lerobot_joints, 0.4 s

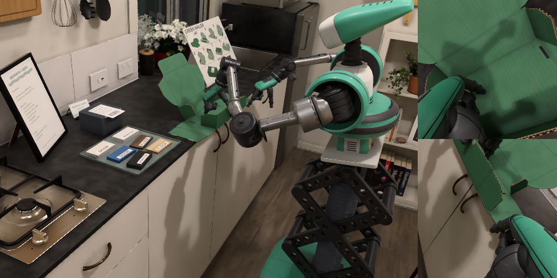R joints 35 87 -39 127 84 -39 -4, 434 -235 892, 7 7 -100, 74 66 10, 71, tips 15 -12 123, 15 105 124, 6 44 74, -10 41 66, -22 39 60. L joints 68 20 -53 95 44 -106 61, 521 41 932, -31 -6 -95, -94 -13 31, 67, tips 17 9 122, 16 -102 125, 6 -44 74, -10 -40 66, -21 -39 60. Torso joints 230. Base. Camera -107 1498 1631, 37 -81 -46, -90 -44 6
{"right_j1.pos": 34.6, "right_j2.pos": 87.2, "right_j3.pos": -39.0, "right_j4.pos": 127.1, "right_j5.pos": 83.6, "right_j6.pos": -39.2, "right_j7.pos": -3.8, "right_grip.pos": 74, "right_thumb_x.pos": 15.0, "right_thumb_y.pos": -12.3, "right_thumb_z.pos": 123.0, "right_index_x.pos": 15.2, "right_index_y.pos": 104.5, "right_index_z.pos": 124.1, "right_middle_x.pos": 6.0, "right_middle_y.pos": 43.7, "right_middle_z.pos": 74.2, "right_ring_x.pos": -9.9, "right_ring_y.pos": 40.6, "right_ring_z.pos": 65.8, "right_little_x.pos": -21.7, "right_little_y.pos": 39.4, "right_little_z.pos": 59.6, "left_j1.pos": 68.3, "left_j2.pos": 20.5, "left_j3.pos": -53.0, "left_j4.pos": 95.2, "left_j5.pos": 44.2, "left_j6.pos": -106.1, "left_j7.pos": 61.1, "left_grip.pos": 69, "left_thumb_x.pos": 16.6, "left_thumb_y.pos": 8.5, "left_thumb_z.pos": 122.3, "left_index_x.pos": 15.9, "left_index_y.pos": -102.3, "left_index_z.pos": 124.7, "left_middle_x.pos": 6.0, "left_middle_y.pos": -43.8, "left_middle_z.pos": 74.0, "left_ring_x.pos": -10.1, "left_ring_y.pos": -40.2, "left_ring_z.pos": 65.8, "left_little_x.pos": -21.0, "left_little_y.pos": -38.9, "left_little_z.pos": 59.6, "t1.pos": 229.9, "forward.pos": 0.0, "left.pos": 0.0, "turn_left.pos": 0.0}

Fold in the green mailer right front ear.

{"right_j1.pos": 35.6, "right_j2.pos": 83.5, "right_j3.pos": -38.5, "right_j4.pos": 125.0, "right_j5.pos": 82.3, "right_j6.pos": -42.2, "right_j7.pos": -3.8, "right_grip.pos": 78, "right_thumb_x.pos": 15.2, "right_thumb_y.pos": -11.9, "right_thumb_z.pos": 123.2, "right_index_x.pos": 14.2, "right_index_y.pos": 111.5, "right_index_z.pos": 120.9, "right_middle_x.pos": 6.0, "right_middle_y.pos": 43.4, "right_middle_z.pos": 74.2, "right_ring_x.pos": -9.8, "right_ring_y.pos": 40.0, "right_ring_z.pos": 66.3, "right_little_x.pos": -21.1, "right_little_y.pos": 39.4, "right_little_z.pos": 60.0, "left_j1.pos": 67.9, "left_j2.pos": 20.0, "left_j3.pos": -53.2, "left_j4.pos": 93.6, "left_j5.pos": 45.2, "left_j6.pos": -106.5, "left_j7.pos": 60.7, "left_grip.pos": 53, "left_thumb_x.pos": 17.0, "left_thumb_y.pos": 8.1, "left_thumb_z.pos": 123.1, "left_index_x.pos": 15.7, "left_index_y.pos": -91.3, "left_index_z.pos": 126.9, "left_middle_x.pos": 6.8, "left_middle_y.pos": -43.8, "left_middle_z.pos": 74.2, "left_ring_x.pos": -10.2, "left_ring_y.pos": -39.6, "left_ring_z.pos": 65.8, "left_little_x.pos": -20.6, "left_little_y.pos": -38.8, "left_little_z.pos": 59.7, "t1.pos": 229.4, "forward.pos": 0.0, "left.pos": 0.0, "turn_left.pos": 0.0}
